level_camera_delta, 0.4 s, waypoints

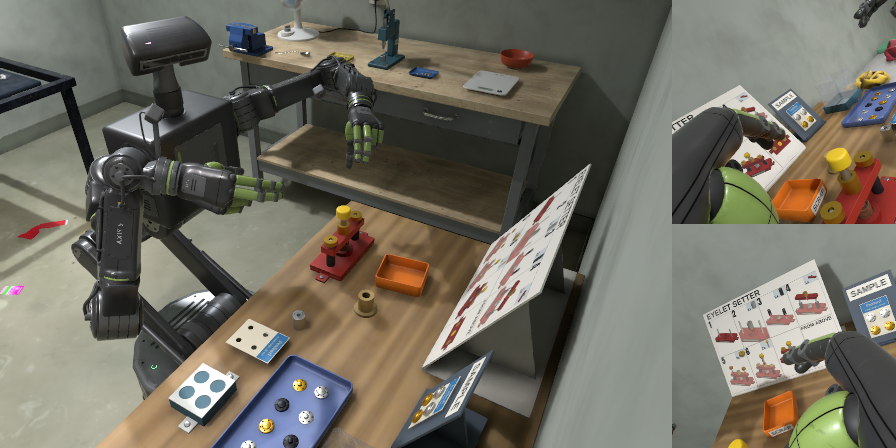R -144 489 812, 68 39 62, 70 -9 -71, 96, tips 15 -12 123, 23 106 124, 6 106 125, -10 40 66, -22 39 60. L 43 579 1048, -10 80 -59, -21 57 80, 96, tips 15 12 123, 23 -106 124, 6 -106 125, -10 -40 66, -22 -39 60. Base. Camera 761, 0 59 81, 100 0 0

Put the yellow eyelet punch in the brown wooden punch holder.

R559516615491500530500t500500500i500500500m500500500r500500501l501499501 L500500501t500500500i500500500r500500500l501501501 B500500500
